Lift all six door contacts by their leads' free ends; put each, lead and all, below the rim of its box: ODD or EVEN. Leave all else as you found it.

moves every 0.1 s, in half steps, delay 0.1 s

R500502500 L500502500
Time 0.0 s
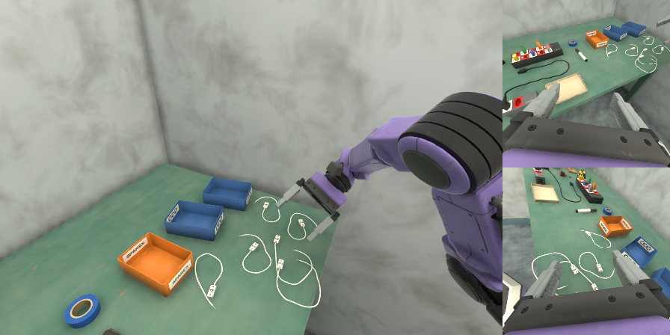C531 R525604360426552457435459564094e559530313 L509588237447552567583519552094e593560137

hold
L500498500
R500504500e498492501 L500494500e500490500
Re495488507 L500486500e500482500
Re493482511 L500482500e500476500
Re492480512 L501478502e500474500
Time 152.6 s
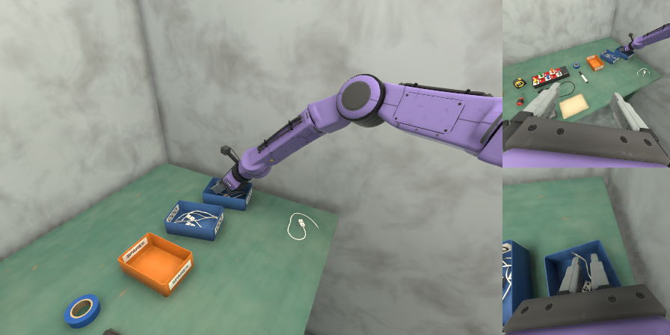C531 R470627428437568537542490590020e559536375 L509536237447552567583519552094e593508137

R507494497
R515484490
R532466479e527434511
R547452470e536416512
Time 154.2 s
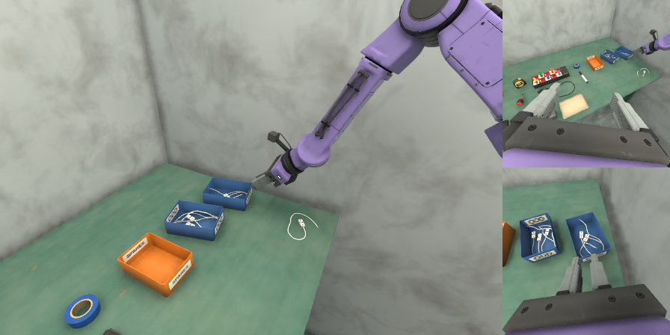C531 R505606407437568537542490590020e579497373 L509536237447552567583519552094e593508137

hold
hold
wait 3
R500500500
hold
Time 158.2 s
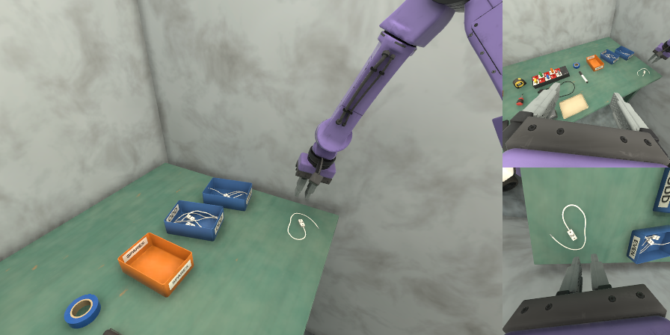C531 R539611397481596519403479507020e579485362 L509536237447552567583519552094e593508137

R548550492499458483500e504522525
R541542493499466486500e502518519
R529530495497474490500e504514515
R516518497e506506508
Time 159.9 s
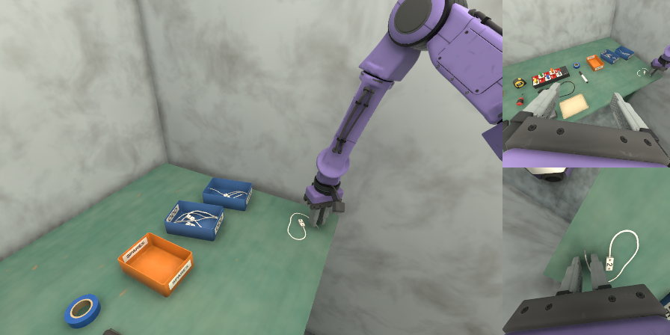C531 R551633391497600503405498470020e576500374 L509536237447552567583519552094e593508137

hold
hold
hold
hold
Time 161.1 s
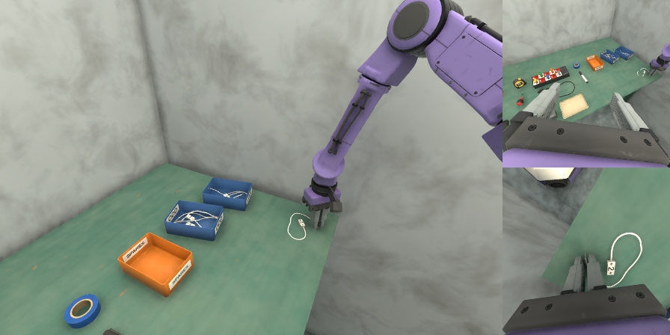C531 R551635391500600500405500470008e576502375 L509536237447552567583519552094e593508137

R500504500500500500497
hold
R500504500500500500497
hold
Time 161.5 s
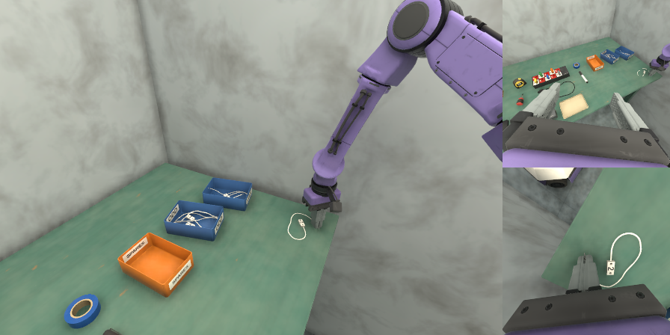C531 R551635391500600500405500470002e576502375 L509536237447552567583519552094e593508137

hold
R500496500501504502500e494486489
R497482500504510505500e492472481
R494458499508518509500e499450467
R492434499510526515500e516434459
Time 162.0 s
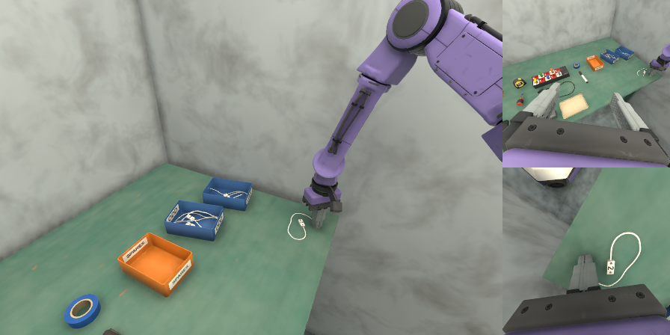C531 R551634391499600501404499472000e575501374 L509536238447552567583519552094e593508137

R492422499508530519500e530426455
R493420498503532520500e531426449
R490426498501528520500e522434444
R489432499499526518500e511442440
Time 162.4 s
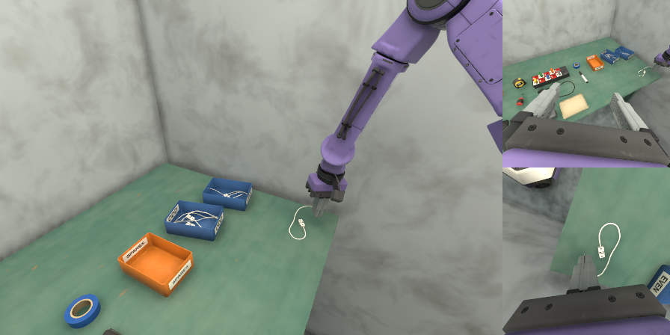C531 R550621390490599506401490488000e579489367 L509536237447552567583519552094e593508137

R486438498499522518500e506448441
R483432498496524521500e504450435
R478422498494526528500e506448428
R472410497491528530500e509448421
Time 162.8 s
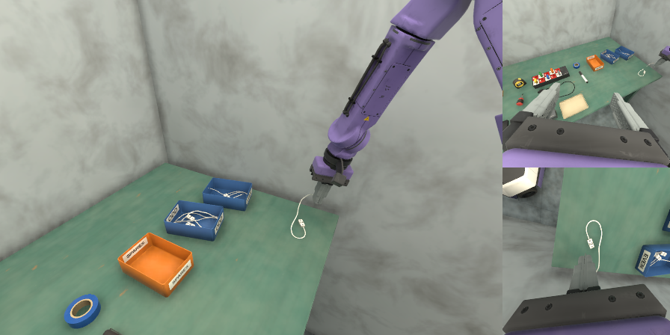C531 R547609390480598508402479503000e580480357 L509536237447552567583519552094e593508137

R471406495488528533500e510454420
R471404495484528531500e507462423
R473408496478528530500e501470425
R473410496474526528500e495478433
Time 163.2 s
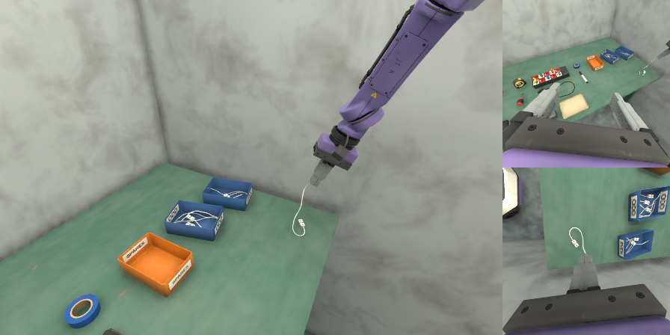C531 R543592389463593507410463521000e582472344 L509536237447552567583519552094e593508137

R475416497473522527500e489486442
R479428499476518522500e489490455
R484448500481512515500e492496471
R492468499486508508500e496498483
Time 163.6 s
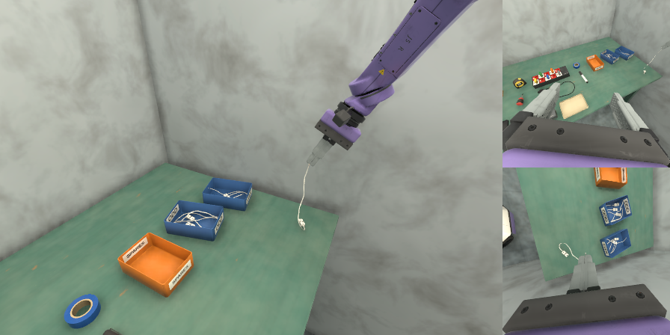C531 R538577389449586500421453539000e580469333 L509536237447552567583519552094e593508137

hold
hold
hold
hold
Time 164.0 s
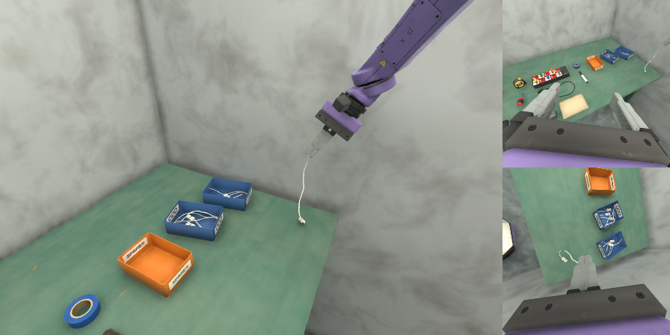C531 R537572389446584497424453545000e580469331 L509536237447552567583519552094e593508137

hold
hold
hold
hold
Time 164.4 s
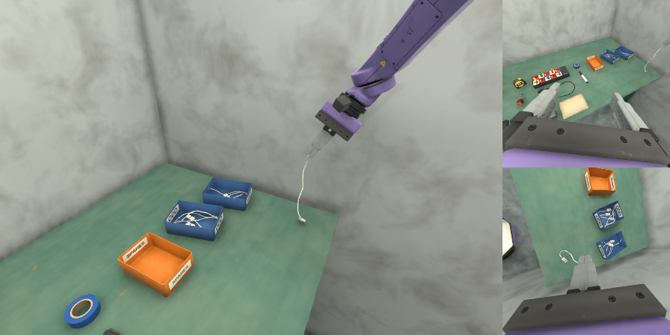C531 R537573389446584497424453545000e580469331 L509536237447552567583519552094e593508137

hold
hold
hold
hold
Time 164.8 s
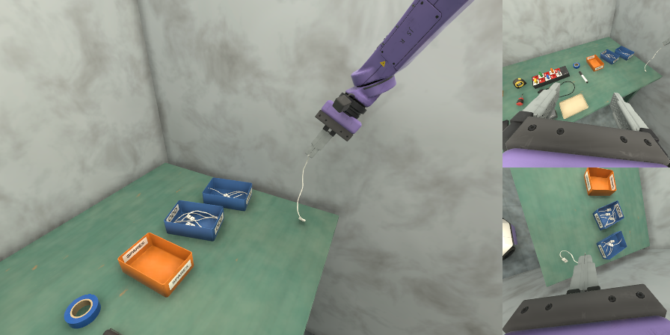C531 R537573389446584497424453545000e580469331 L509536237447552567583519552094e593508137

hold
hold
hold
hold
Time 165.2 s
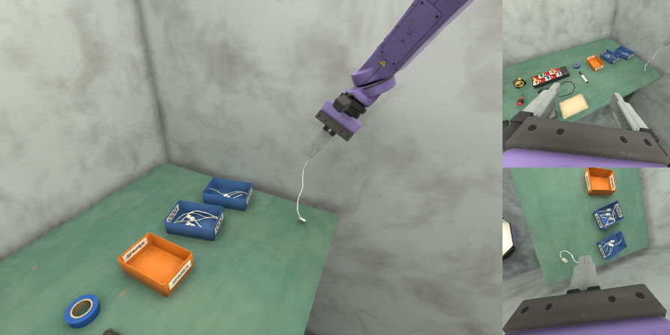C531 R537573389446584497424453545000e580469331 L509536237447552567583519552094e593508137

hold
hold
hold
hold
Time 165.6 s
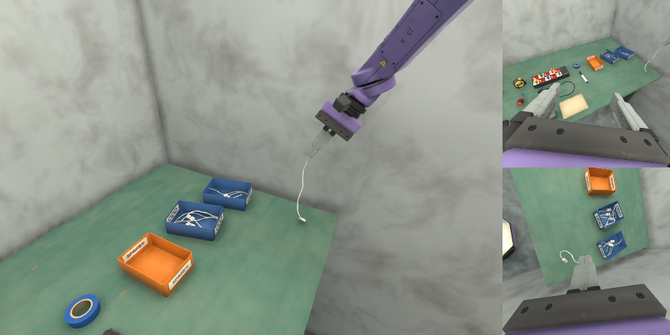C531 R537573389446584497424453545000e580469331 L509536237447552567583519552094e593508137

hold
hold
hold
hold
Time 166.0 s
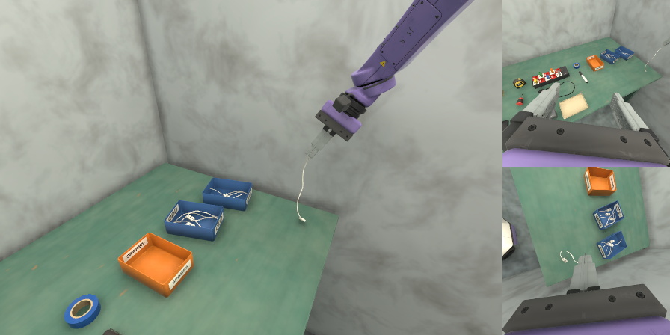C531 R537573389446584497424453545000e580469331 L509536237447552567583519552094e593508137

hold
hold
hold
hold
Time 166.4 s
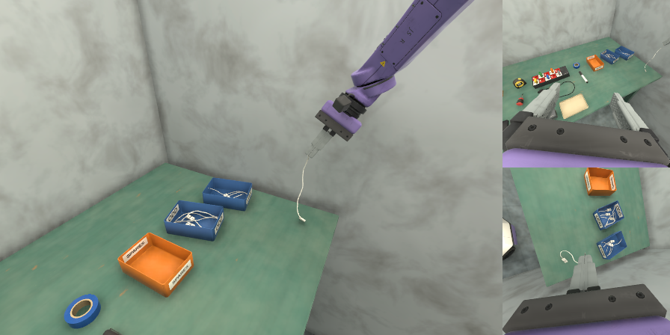C531 R537573389446584497424453545000e580469331 L509536237447552567583519552094e593508137

hold
hold
Re493500495
Re488502492
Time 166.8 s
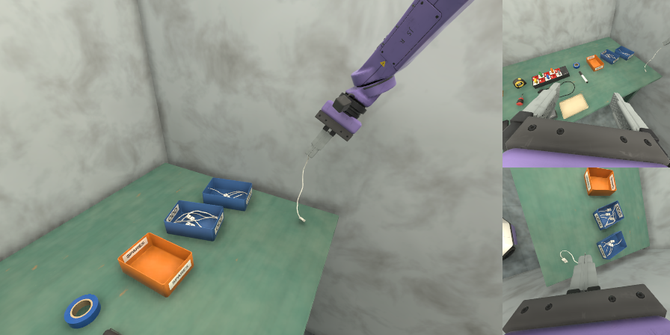C531 R537573389446584497424453545000e580469331 L509536237447552567583519552094e593508137

R500496503498502501500e484502487
R500486503498504501500e485502478
R499460506495510504500e481500461
R499436506492516506500e476500445
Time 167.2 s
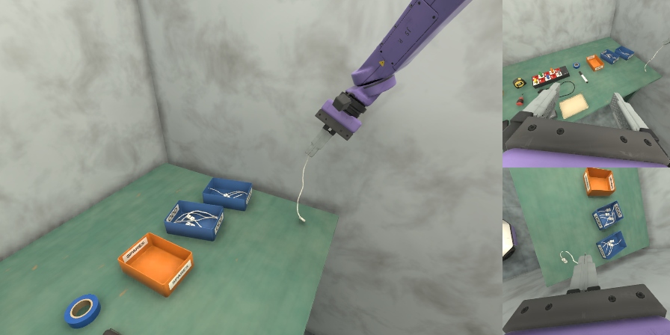C531 R537572389446584497425453546000e578469330 L509536237447552567583519552094e593508137

R493406511488524507500e470504431
R484388515486528508500e466510430
R470378524483532511500e476510442
R459384528482534512500e492504465
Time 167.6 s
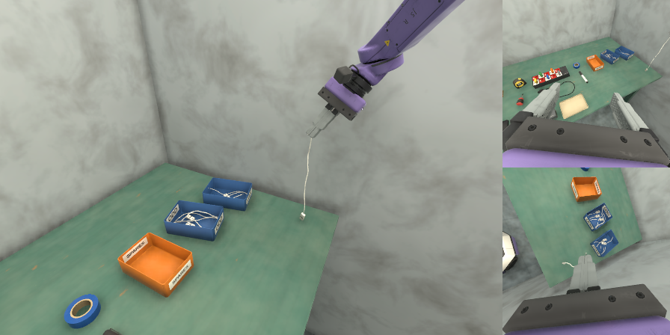C531 R536557391442582499433453557000e573470319 L509536237447552567583519552094e593508137

R446408535480536513500e504498492
R439438539478536515500e502498509
R425470545477538516500
R414490549477538516500
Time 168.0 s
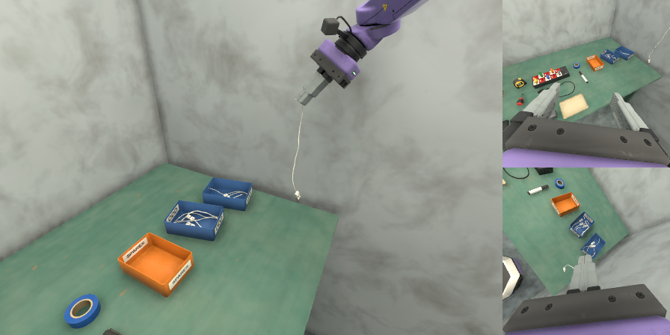C531 R529541395438578502448456573000e571470316 L509536237447552567583519552094e593508137

R399498556477538516500
R390500558480538516500e462524546
R387500560478536518500e458530547
R387502560478536518500
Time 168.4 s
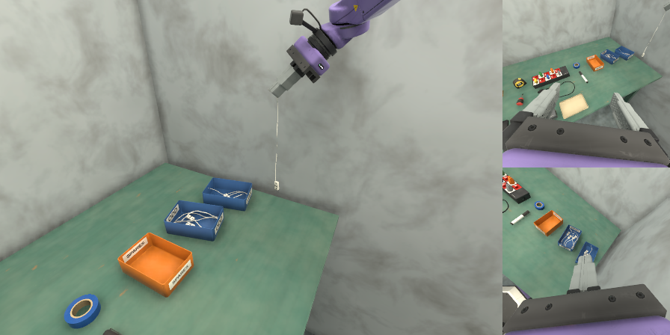C531 R514538404432573506470464588000e567473323 L509536237447552567583519552094e593508137

R391502559477536519500
R397504560478538518500
R403522558479538519500
R406544555482538519500
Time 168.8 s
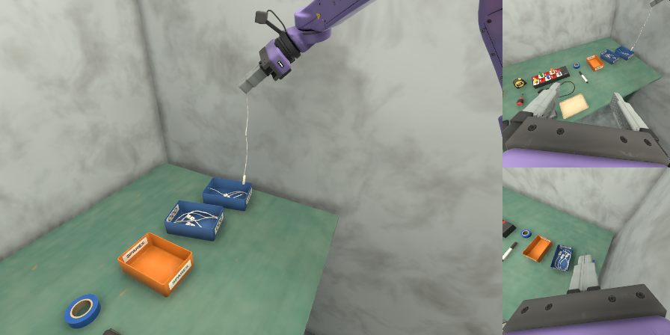C531 R492537415426566512496477597000e560479332 L509536237447552567583519552094e593508137

R406572552485536517500
R408584551490532513500
R415576548493528511500
R423554544495524509500
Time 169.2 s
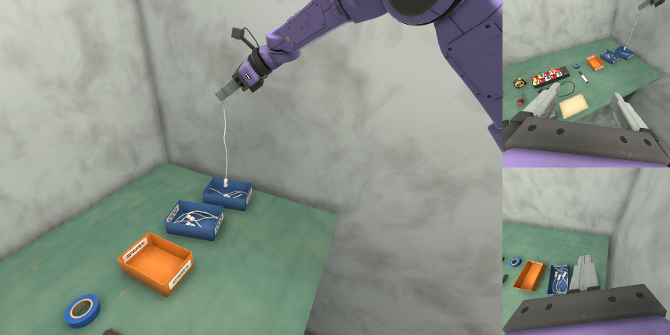C531 R475547424424561522518488598000e552489340 L509536237447552567583519552094e593508137

R426532542496520508500e462568526
R429520539498516507500e466572525
R443516531499514506500
R459518523499514506500
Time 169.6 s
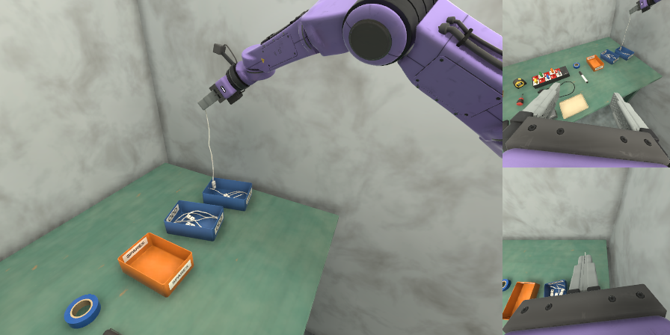C531 R462554432424558529531493595000e545501346 L509536237447552567583519552094e593508137

R471530518499512506500
R473542517499510506500
R477540513500506503500
R483530511
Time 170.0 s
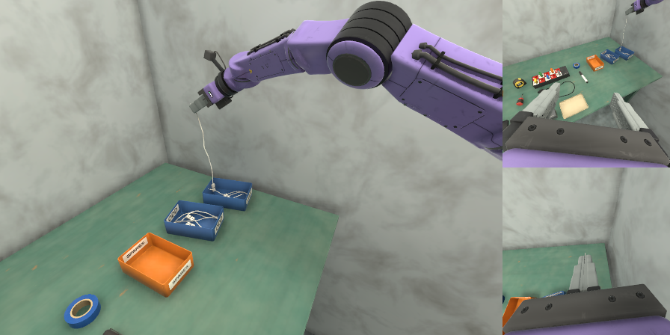C531 R455558435425556534538495592000e542510349 L509536237447552567583519552094e593508137

R497516505
R506506501
hold
hold
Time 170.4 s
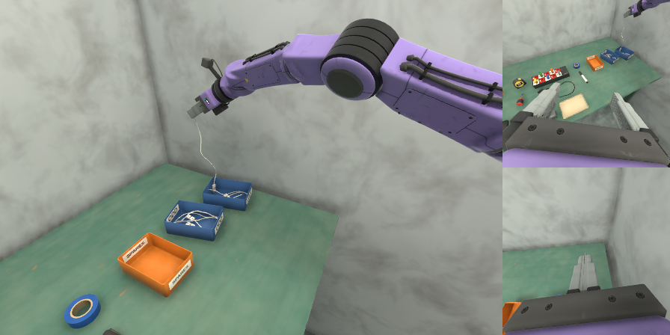C531 R453562437425556535539495592000e542513350 L509536238447552567583519552094e593508137

hold
hold
R513506497500502500500
R528510493
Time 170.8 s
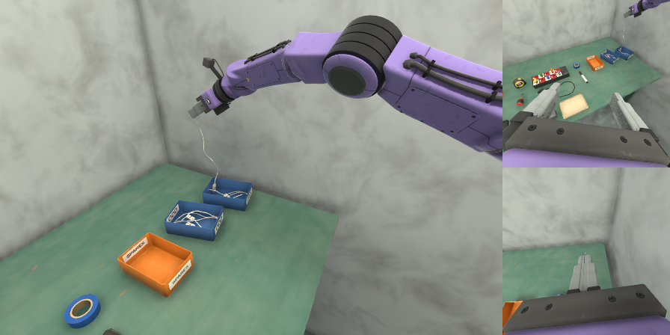C531 R454562436425556535539495592000e542513350 L509536237447552567583519552094e593508137

R558518486500506500500e507450471
R582528480499508498500e514440466
R606536476499510498500e518432462
R620540473499512498500e522434464
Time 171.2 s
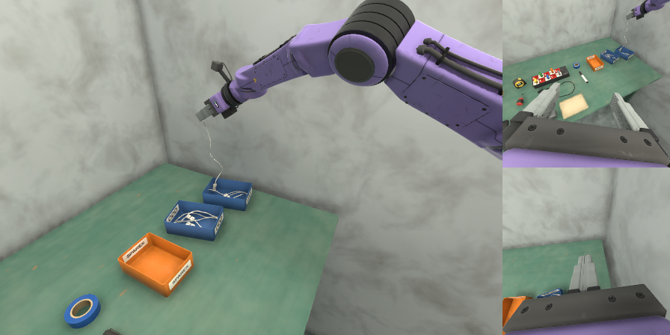C531 R462564435426556537542495591000e543506346 L509536237447552567583519552094e593508137

R627542472499512498500e522442467
R627542472497512497500e519452469
R627542472497512497500e517462473
R624542472499512498500e515468477
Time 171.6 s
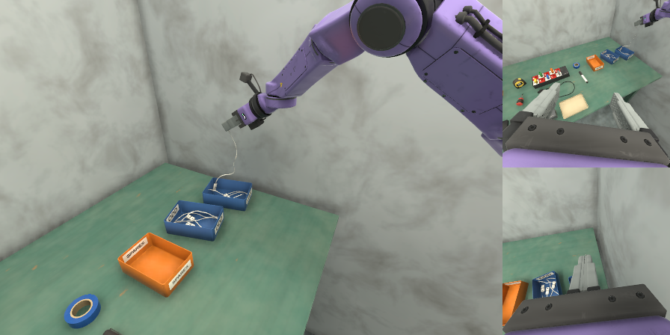C531 R483571430429557542548495588000e546496341 L509536237447552567583519552094e593508137

R620542473499512498500e515476483
R609538476499510498500e512480490
R584530484499508498500e509488495
R557520488497506500500e506490498
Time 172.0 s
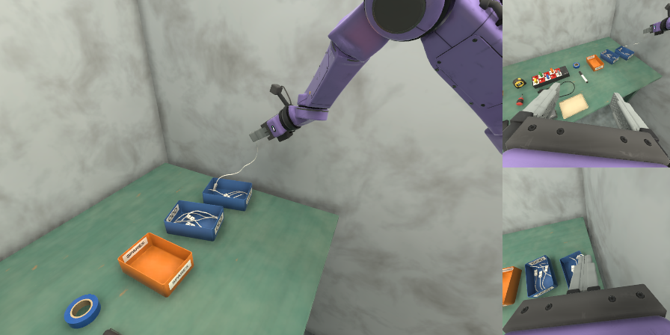C531 R504578425433558546554495584000e549491337 L509536237447552567583519552094e593508137

R529512495e504494499
Re503496497
R503504500
hold
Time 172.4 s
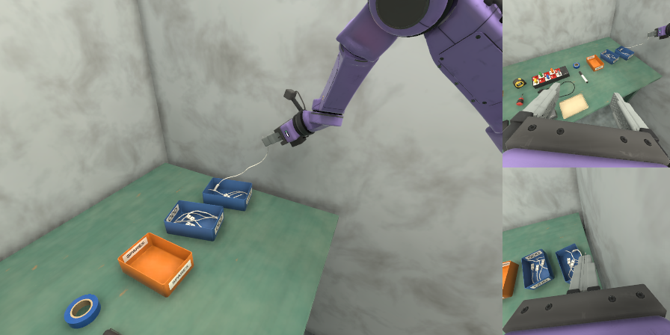C531 R511580424434558547556496583000e549490338 L509536237447552567583519552094e593508137

hold
hold
hold
hold
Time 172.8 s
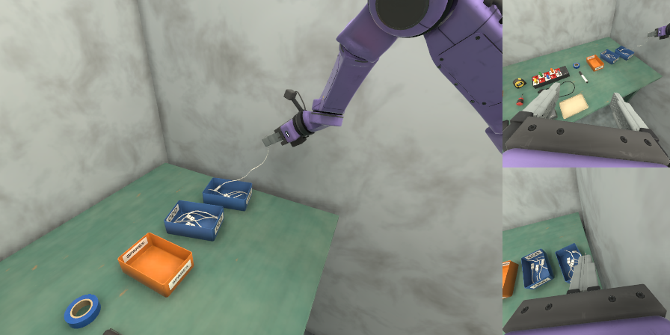C531 R511580424434558547556496583000e549490337 L509536237447552567583519552094e593508137

hold
hold
hold
hold
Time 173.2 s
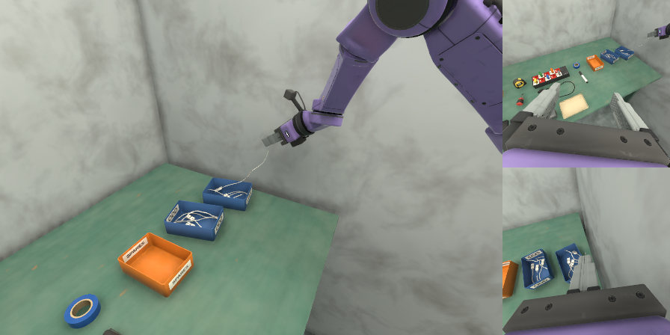C531 R511580424434558547556496583000e549490337 L509536237447552567583519552094e593508137

hold
hold
hold
hold
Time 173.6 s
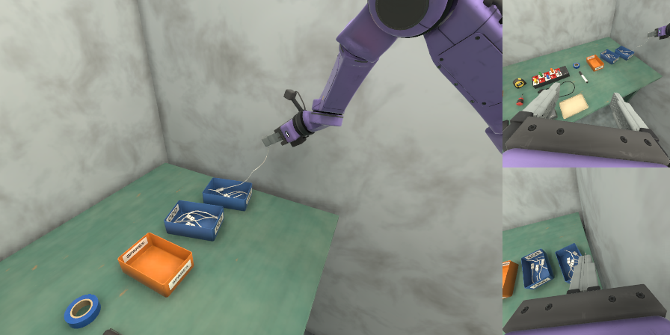C531 R511580424434558547556496583000e549491337 L509536237447552567583519552094e593508137

hold
hold
hold
hold
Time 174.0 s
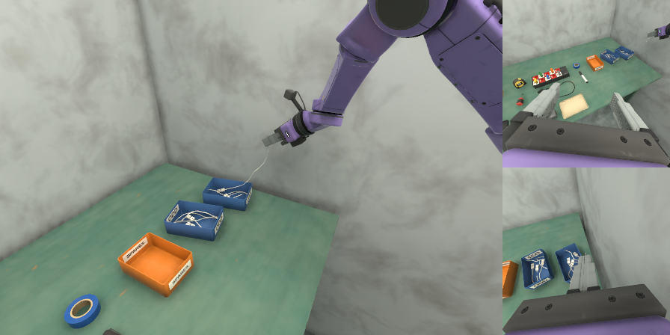C531 R511580424434558547556496583000e549491337 L509536237447552567583519552094e593508137

hold
hold
hold
hold
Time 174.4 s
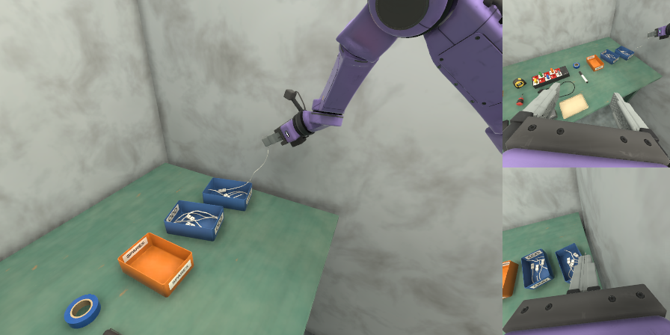C531 R511580424434558547556496583000e549491337 L509536237447552567583519552094e593508137

hold
hold
hold
hold
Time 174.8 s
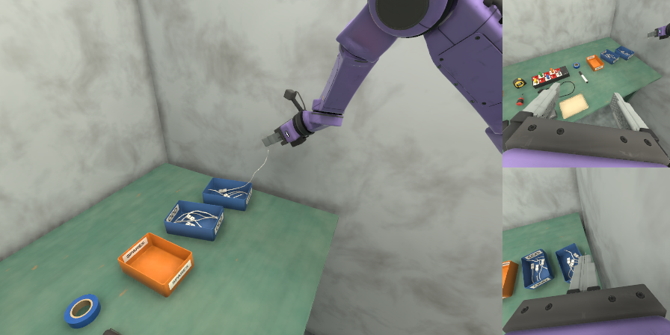C531 R511580424434558547556496583000e549490337 L509536237447552567583519552094e593508137

hold
hold
hold
R493506488
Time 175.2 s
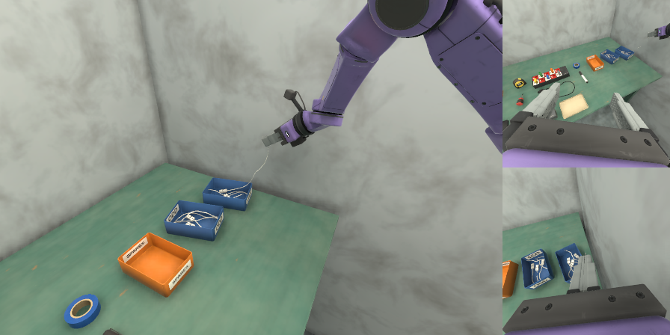C531 R511580424434558547556496583000e549490337 L509536237447552567583519552094e593508137

R483508475500498500500
R462518456
R442528447497496500500
R418548466497494500500
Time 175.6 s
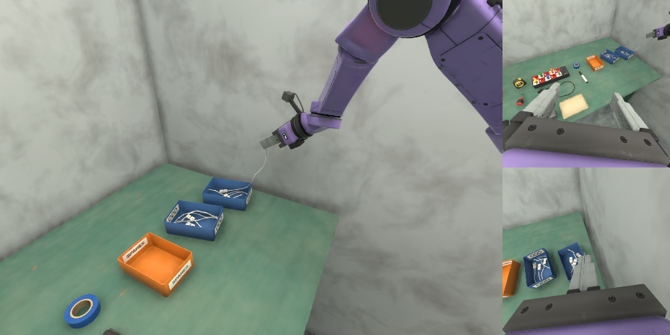C531 R509581420434558547556496583000e548491335 L509536238447552567583519552094e593508137

R403564494494492499500e464554516
R398580510494492499500
R400588503494494499500
R408592479497496500500
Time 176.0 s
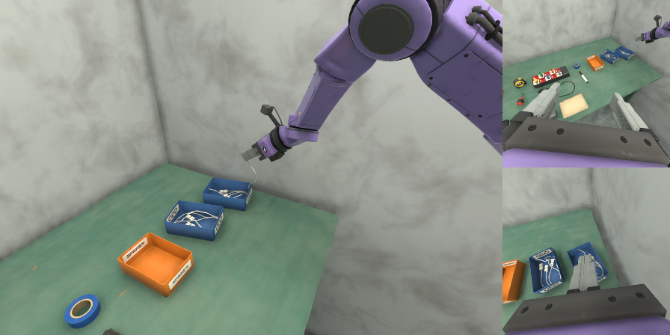C531 R493590417432560543552498585000e542499336 L509536237447552567583519552094e593508137

R413588462497496500500
R409578473
R402568502e478582518
R397554542499500498500e492586547
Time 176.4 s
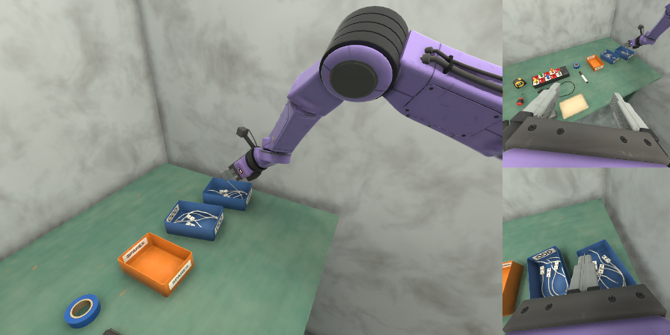C531 R477606413431561540550500587000e536512337 L509536237447552567583519552094e593508137

R411542564e508580568
R470530562496498495500e521542568
R534532542494496492500e523510551
R556548519490494488500e519508539
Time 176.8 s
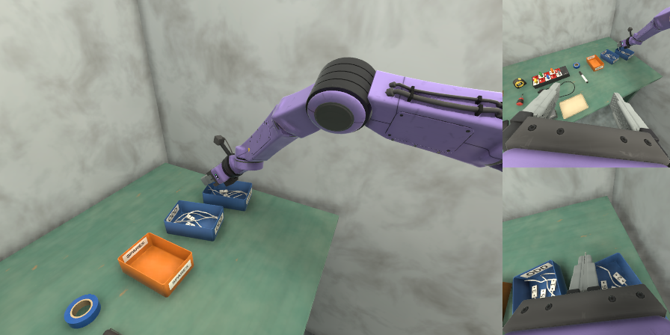C531 R461614421432562539550500587000e536526347 L509536238447552567583519552094e593508137

R541566506489492483500e515528534
R517570502491492482500
R505556503494494487500
R504534502497498493500
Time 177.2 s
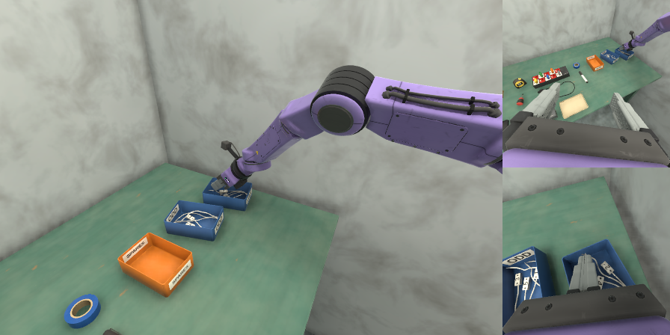C531 R469623423436570532546501589000e539531353 L509536237447552567583519552094e593508137

hold
hold
hold
hold
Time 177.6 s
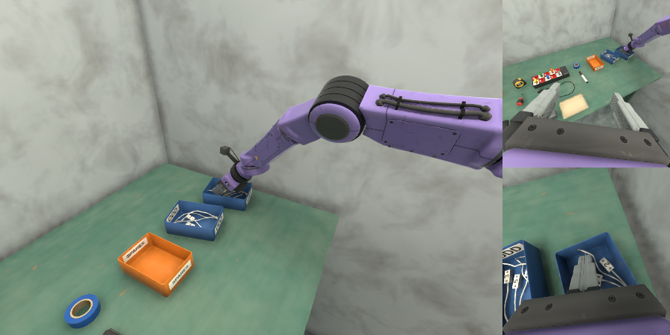C531 R470628423439573530545501589000e539533354 L509536237447552567583519552094e593508137

R498504501500500500516
hold
hold
hold
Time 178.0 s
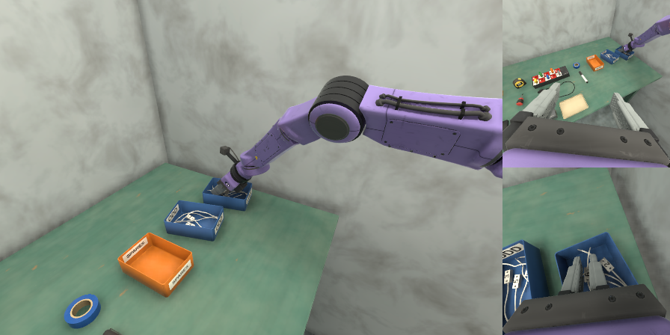C531 R470628423439573530545501589016e539533354 L509536238447552567583519552094e593508137

hold
hold
R504498499
R512492496
R524482491
